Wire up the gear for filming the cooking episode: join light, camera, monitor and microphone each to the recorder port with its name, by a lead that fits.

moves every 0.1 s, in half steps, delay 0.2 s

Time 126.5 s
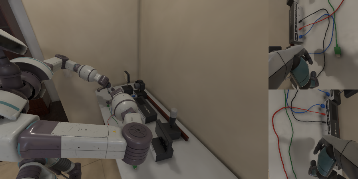C531 R488674408512577437557546568013t524535634i526581635m509554593e502598317 L444681522485576563409465521017t524468633i525416635m508446592e329585527

R472536396517536465500e490538427 L474520440508458468500
R479536400523534466500e485538422 L474518442506460468500
R483536404527532467500e481538417 L474520442504462466500
R488536410530530470500e478538417 L474520445501464469500
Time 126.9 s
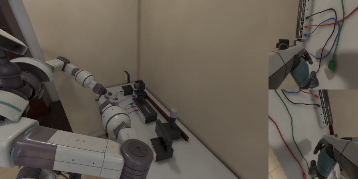C531 R482680386515581444582522554013t524535634i526581635m509554593e500605301 L438684510483576562402486490017t524468633i525416635m508446592e331591527

R493532422528526471500 L474520451500468470500
R497522443524518478500 L479514462499478479500
R496516463515512486500 L485512475501486486500
R499510482506506492500 L493506490500492494500
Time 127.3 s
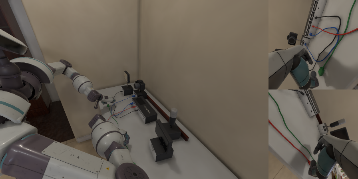C531 R481687371523588458592495539013t524535634i526581635m509554593e495612285 L433688499486580558405507468017t524468633i525416635m508446592e333598526

hold
hold
L500502500500500500500
hold
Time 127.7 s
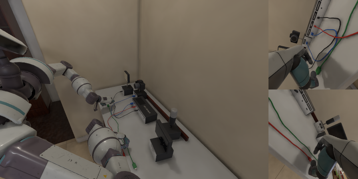C531 R481688369525588459593491537013t524535634i526581635m509554593e494613283 L433688498486580558407509465017t524468633i525416635m508446592e333600525

hold
R504506496500502500500
R510514491500504500500
R518524484501508501500
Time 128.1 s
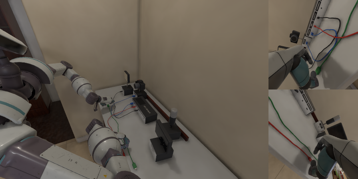C531 R481688368525588459593491536013t524535634i526581635m509554593e494613283 L432689498487580558407510465017t524468633i525416635m508446592e333600525

R522530480501510501500e494502481
R519530482500508500500
R510526491
R504522496
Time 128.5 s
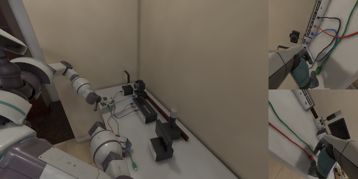C531 R485694365522588458595491531013t524535634i526581635m509554593e492614279 L433688498487580558407510465017t524468633i525416635m508446592e333600525

R501514499500500500500
R500510500t501500500
Rt502500501
Rt503500501
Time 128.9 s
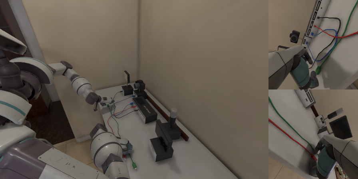C531 R485696364521588458595492530012t522535632i526581635m509554593e492616279 L432689498487580558407510465017t524468633i525416635m508446592e333600525

hold
Rt503501501i500499500
Rt502504501i500496500
hold
Ri501496501
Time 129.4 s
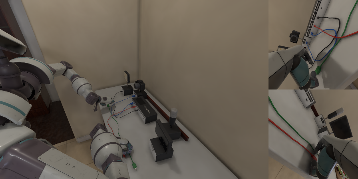C531 R485697364521588458595492530011t522536632i526581635m509554593e492616279 L432689498486580558407510465017t524468633i525416635m508446592e333600525

Ri501496501
Ri501495501
Rt501502500
Rt501503500i500495500
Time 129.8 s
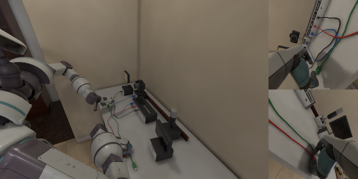C531 R485696364522588458595491530007t523539633i526578635m509554593e492616279 L432689498486580558407510465017t524468633i525416635m508446592e333600525

Ri501495500
Rt501503501i501495500
Ri501495500
Rt500503500i500495500
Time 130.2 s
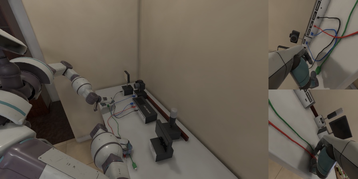C531 R486696364522588458595491530002t524542633i527575635m509554593e492616279 L432689498486580558407509465017t524468633i525416635m508446592e333600525

Rt500503500
Rt501500500i500499500
Rt502504498i501495498m500500497
Rt502509495i502491495m500499496
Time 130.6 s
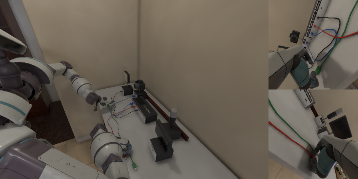C531 R485696364522588458595491530000t523544633i527572635m509554593e492616279 L432689498486580558407510465017t524468633i525416635m508446592e333600525

Rt502510495i502489495m500499496
Rm500500496
Rt502510495m500500496
Rm500500496
